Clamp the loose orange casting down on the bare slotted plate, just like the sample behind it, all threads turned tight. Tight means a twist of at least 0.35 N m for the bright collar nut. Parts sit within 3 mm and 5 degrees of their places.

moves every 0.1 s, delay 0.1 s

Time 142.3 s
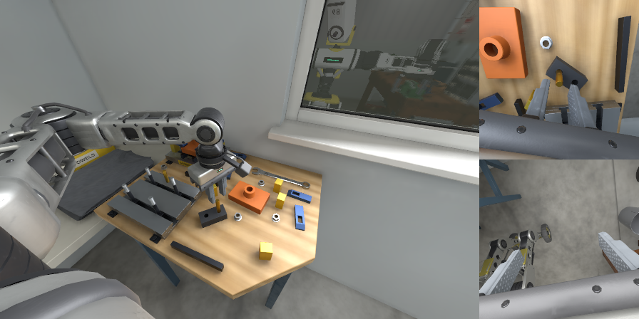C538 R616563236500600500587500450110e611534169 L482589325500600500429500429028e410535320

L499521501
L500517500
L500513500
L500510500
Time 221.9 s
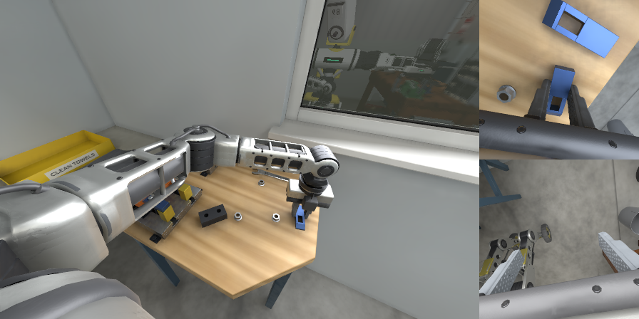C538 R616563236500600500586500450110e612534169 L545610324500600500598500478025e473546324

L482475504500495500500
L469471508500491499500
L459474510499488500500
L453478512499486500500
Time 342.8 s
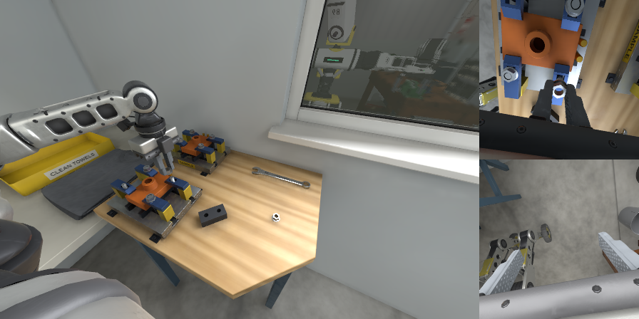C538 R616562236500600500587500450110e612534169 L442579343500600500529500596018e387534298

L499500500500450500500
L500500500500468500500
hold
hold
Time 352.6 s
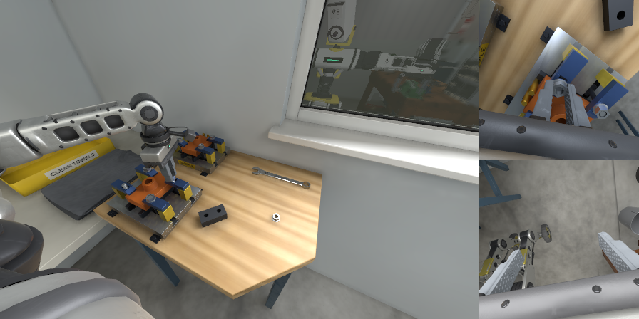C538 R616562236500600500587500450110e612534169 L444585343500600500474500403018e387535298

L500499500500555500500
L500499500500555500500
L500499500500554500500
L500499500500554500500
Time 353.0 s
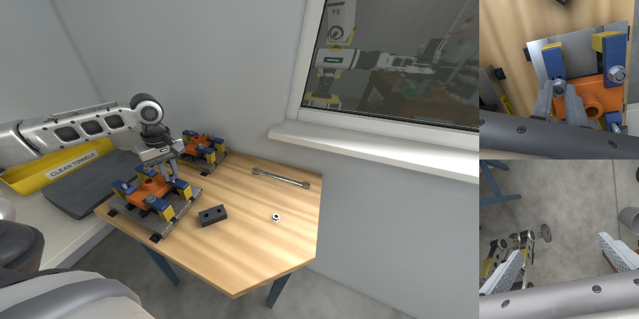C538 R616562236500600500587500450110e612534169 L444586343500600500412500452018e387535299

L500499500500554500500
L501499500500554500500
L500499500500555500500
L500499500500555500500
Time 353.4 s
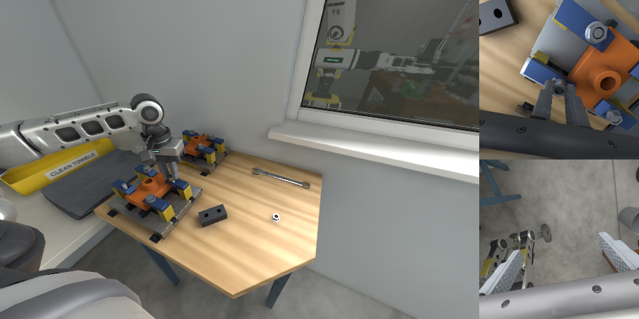C538 R616562236500600500586500450110e612534169 L444586343500600500405500530018e387535299

L500499500500551500500
L500499500500532500500
hold
hold
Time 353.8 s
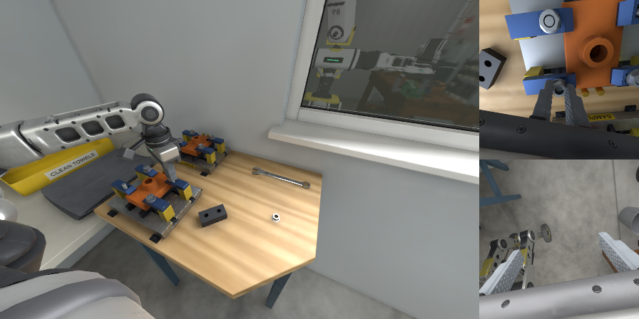C538 R616562236500600500586500450110e612534169 L444586343500600500430500571018e387535299

L500499500500500500500
hold
L500499500500499500516
L500499500501493500500
L500500500500485500500
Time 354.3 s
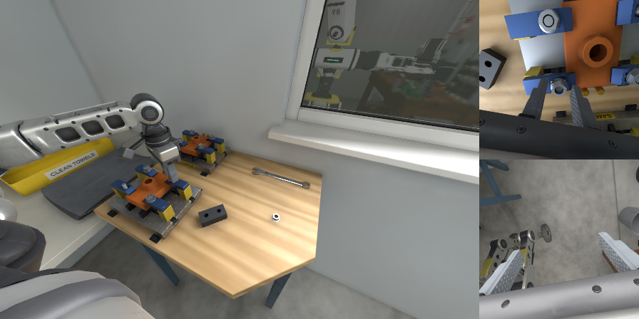C538 R616562236500600500587500450110e612534169 L444585343500600500427500568034e387535299

L500501500500468500500
L501501500500453500500
L500500499500446500500
L500500500500444500500e499496501
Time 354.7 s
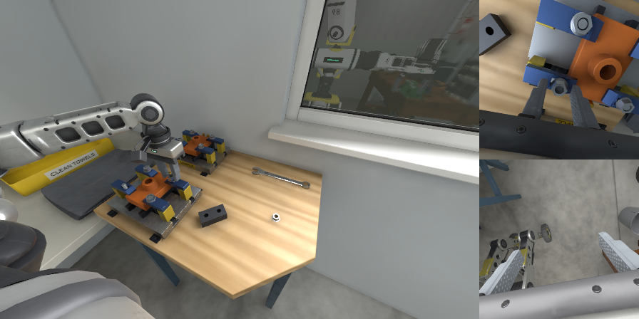C538 R616562236500600500587500450110e612534169 L444586343500600500401500514034e387536299

L500500500500444500500
L500499500500444500500
L500500500500444500500
L500500500500444500500
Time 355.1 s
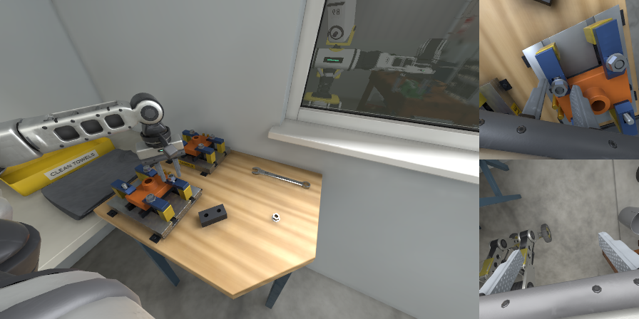C538 R616562236500600500586500450110e612534169 L444585343500600500423500436034e387534299

L500500500500444500500
L500500500500444500500
L500500500500444500500
L500500500500444500500
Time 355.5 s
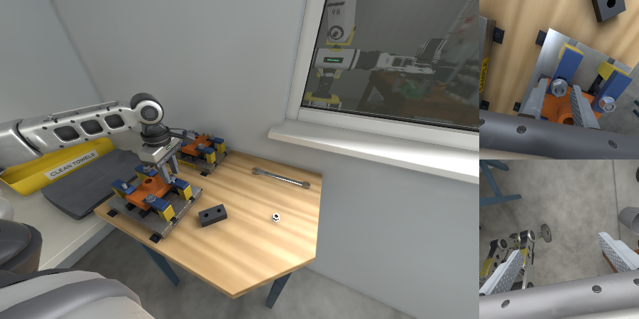C538 R616562236500600500586500450110e612534169 L444585343500600500496500400034e387535299

L500500500500444500500
L500500500500444500500
L500500500500444500500
L500500500500444500500
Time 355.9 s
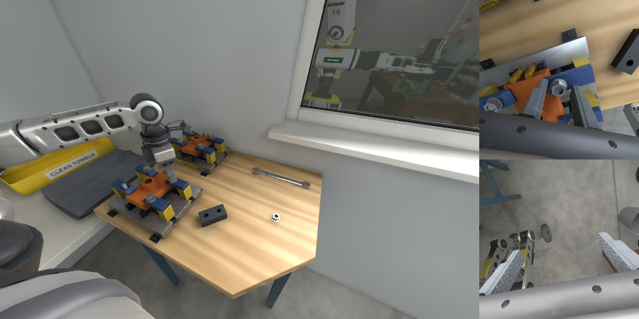C538 R616562236500600500587500450110e612534169 L444585343500600500571500430034e387535299

L500500500500444500500
L500500500500444500500
L500500500500444500500
L500500500500444500500
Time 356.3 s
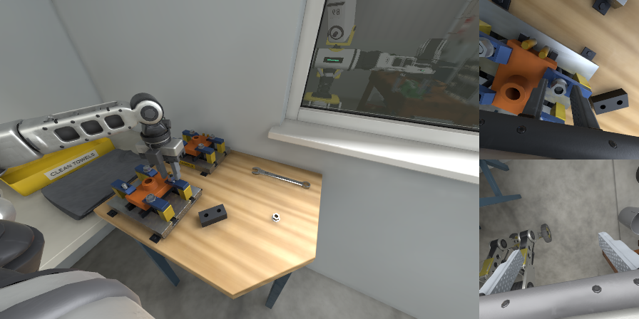C538 R616562236500600500587500450110e612534169 L444585343500600500600500505034e387535299

L500500500500444500500
L500500500500444500500
L500500500500444500500
L500500500500447500500
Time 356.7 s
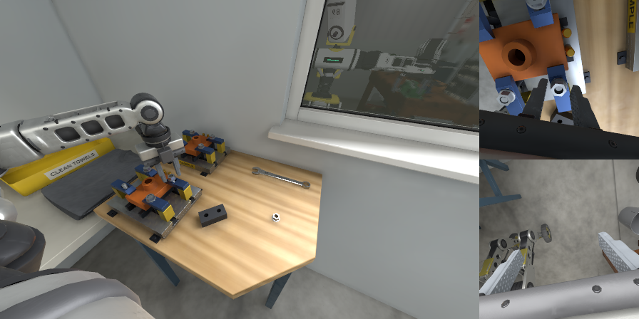C538 R616562236500600500587500450110e612534169 L444585343500600500563500577034e387535299

L500501500500462500500
L500501500500479500466
L500500500500490500500
L500500500500498500500
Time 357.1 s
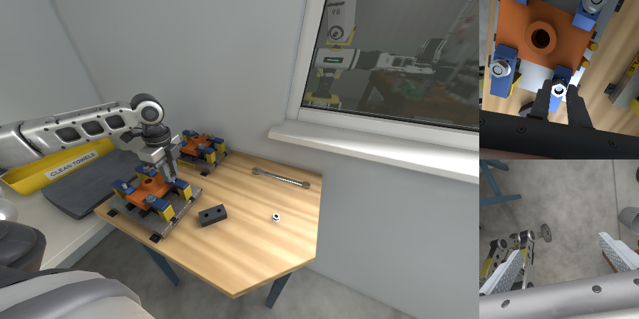C538 R616562236500600500587500450110e612534169 L444586343500600500529500596018e387536299

L500500500500520500500
L500500500500542500500
L500500500500552500500
L500500500500554500500e499496500
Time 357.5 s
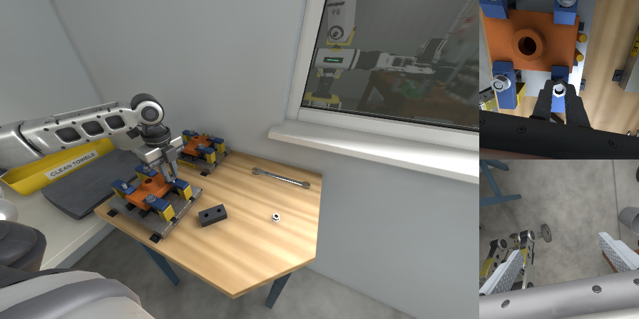C538 R616562236500600500587500450110e612534169 L444586343500600500571500570018e387536299

L500500500500555500500
L500500500500554500500
L500500500500554500500
L500500500500554500500
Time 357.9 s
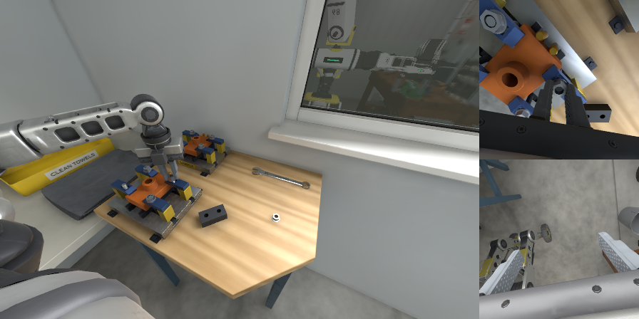C538 R616563236500600500587500450110e612534169 L444586343500600500600500497018e387535299

L500499500500554500500
L500499500500554500500
L500500500500554500500
L500500500500554500500
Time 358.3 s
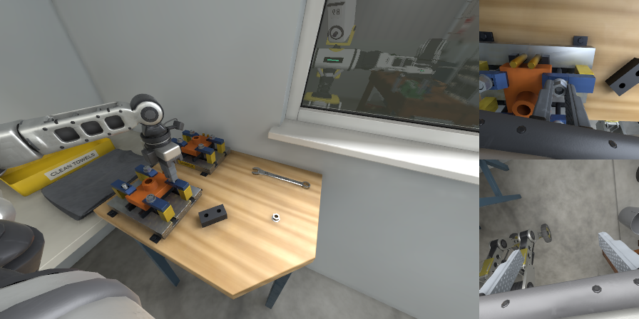C538 R616562236500600500586500450110e612534169 L444586343500600500568500426018e387535298

L500499500500555500500
L501499500500555500500
L501499500500554500500
L500500500500554500500
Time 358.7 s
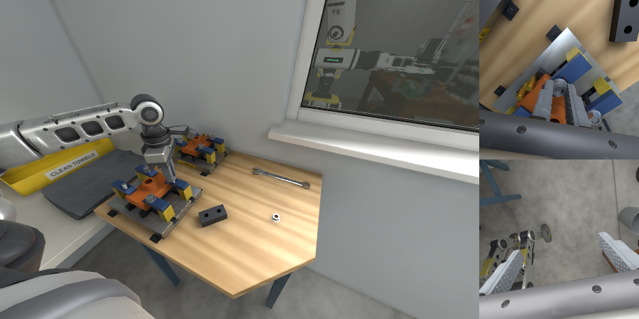C538 R616562236500600500586500450110e612534169 L444586343500600500493500400018e387535299

L500499500500554500500
L500499500500554500500
L500499500500554500500
L500499500500554500500
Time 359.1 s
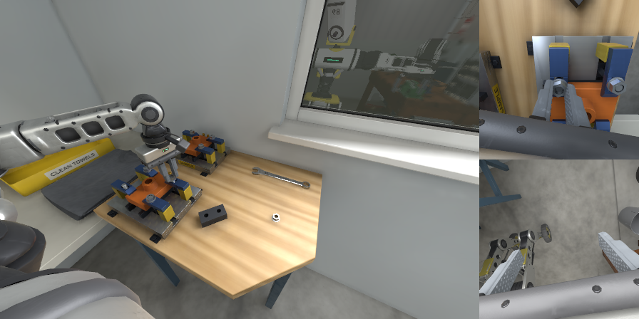C538 R616562236500600500586500450110e612534169 L444586343500600500424500435018e387535299

L500499500500554500500
L500499500500554500500
L500499500500555500500
L500499500500555500500
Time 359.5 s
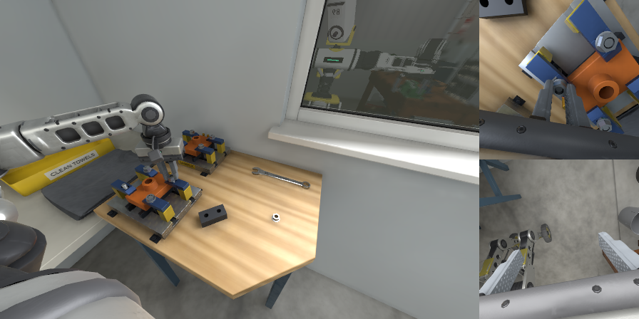C538 R616562236500600500587500450110e612534169 L444586343500600500401500510018e387536299

L500499500500554500500
L500499500500550500500
L500499500500532500500
hold
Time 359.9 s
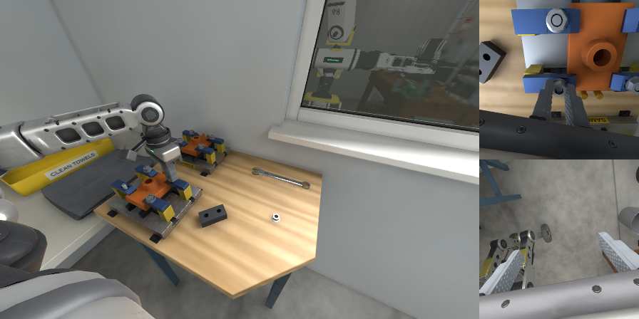C538 R616562236500600500587500450110e612534169 L444586343500600500429500570018e387536299

L500499500500502500500
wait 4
L500498500
hold
hold
L500498500500493500516
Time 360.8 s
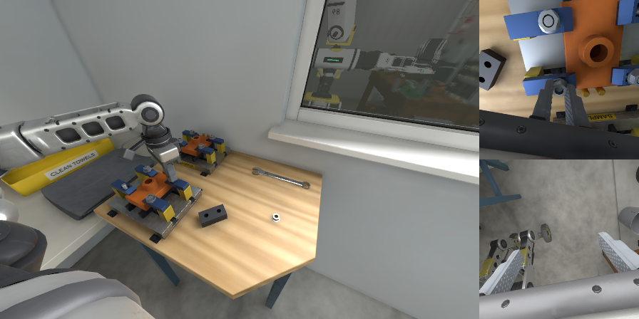C538 R616562236500600500587500450110e612534169 L444586343500600500430500571018e387536299

L500499500500484500500
L500500500500468500500e499496501
L500501500500453500500
L500499500500445500500
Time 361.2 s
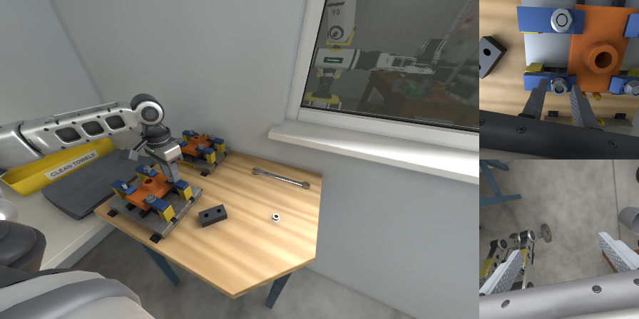C538 R616562236500600500587500450110e612534169 L444586343500600500410500543034e387534299

L500500499500444500500
L500501500500444500500
L500500500500444500500
L500500500500444500500
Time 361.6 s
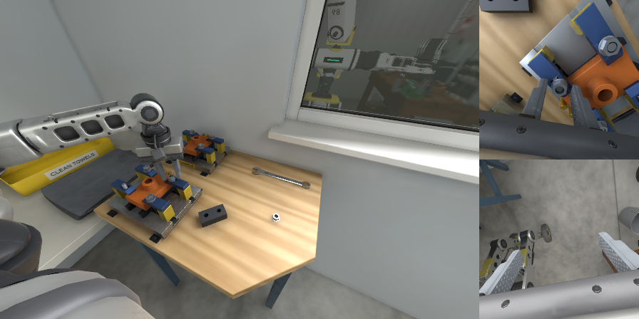C538 R616562236500600500586500450110e612534169 L444586343500600500407500462034e387535299

L500500500500444500500
L500500500500444500500
L500500500500444500500
L500500500500444500500
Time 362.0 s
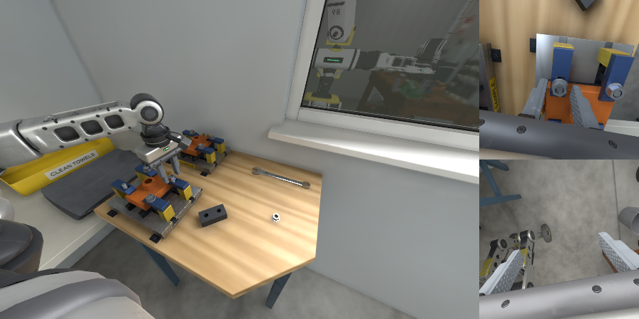C538 R616562236500600500587500450110e612534169 L444585343500600500466500406034e387535299

L500500500500444500500
L500500500500444500500
L500500500500444500500
L500500500500444500500
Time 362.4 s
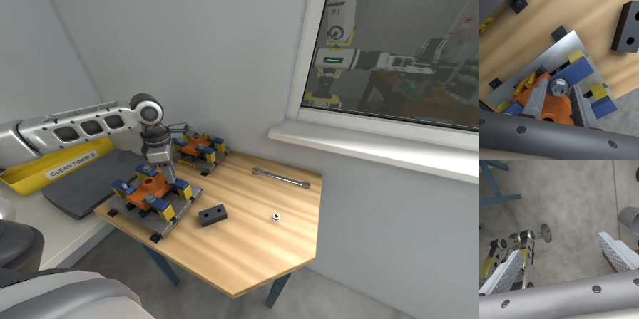C538 R616562236500600500587500450110e612534169 L444585343500600500546500411034e387535299

L500500500500444500500
L500500500500444500500
L500500500500444500500
L500500500500444500500
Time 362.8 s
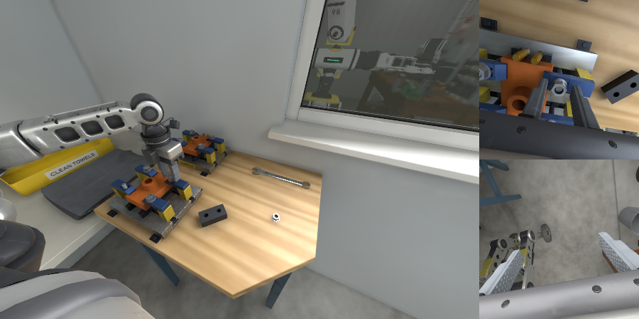C538 R616562236500600500587500450110e612534169 L444585343500600500597500475034e387535299

L500500500500444500500
L500500500500444500500
L500500500500444499500
L500500500500444499500e498496499
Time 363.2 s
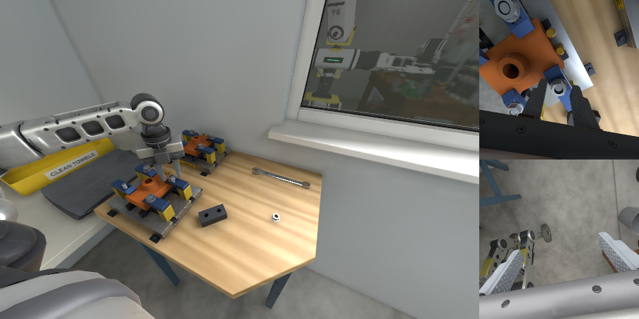C538 R616562236500600500587500450110e612534169 L444586343500600500584500555034e387536299

L500500500500447500500
L500500500500462500500
L500501500500479500466
L500500500500490500500
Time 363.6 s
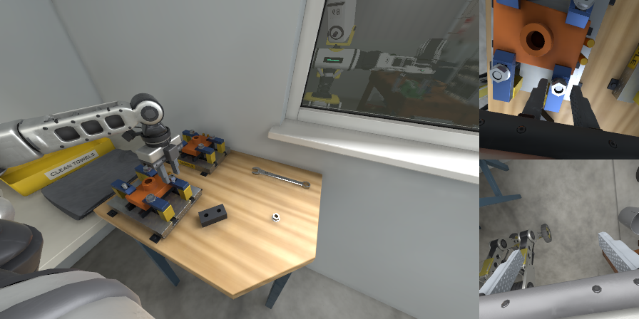C538 R616562236500600500587500450110e612534169 L444586343500600500533500594031e387535299

L500500500500499500500
L500500500500520500500
L500500500500542500500
L500500500500552500500
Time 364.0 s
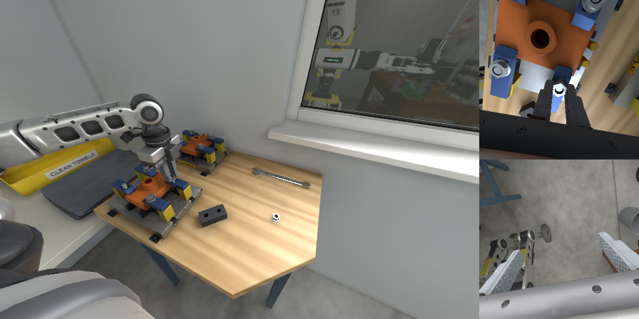C538 R616562236500600500587500450110e612534169 L444586343500600500547500588018e387535299

L500500500500554500500
L500500500500554500500
L500500500500554500500
L500500500500554500500
